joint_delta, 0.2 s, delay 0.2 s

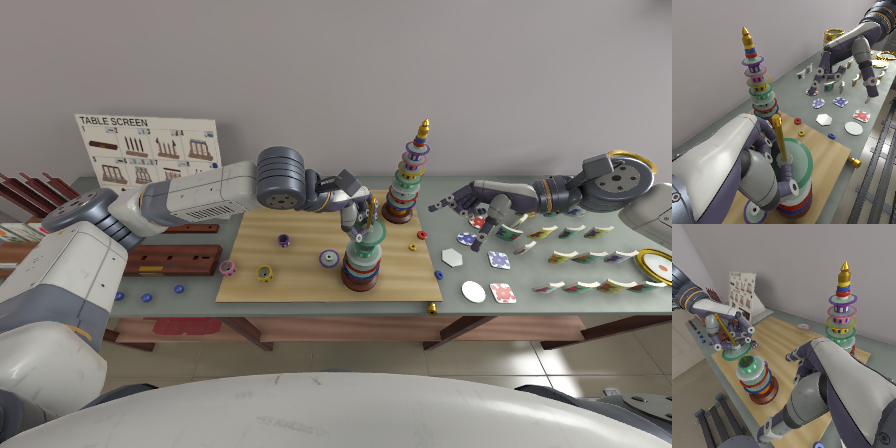R joints 22 86 -26 118 133 -51 0, 405 -237 242, -36 66 -66, 88 47 -1, 70, tips 15 -12 123, 16 101 125, 6 43 74, -10 40 66, -21 39 60. L joints 71 32 -73 125 62 -63 70, 405 -67 219, -28 -41 -87, -85 53 2, 9, tips 18 -29 106, 18 -62 107, 6 -44 64, -10 -42 57, -21 -41 52. Torso joints 675. Base. Head 0 52. Camera 126 0 600, 62 0 -79, 0 -100 0

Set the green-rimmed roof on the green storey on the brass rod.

R499500500500501500499501t500500500i500504498m499500500r500500500l500500500 L448507464491434539491498t500499499i500501500m500500501r500500499l500500500 B500500500 E500500
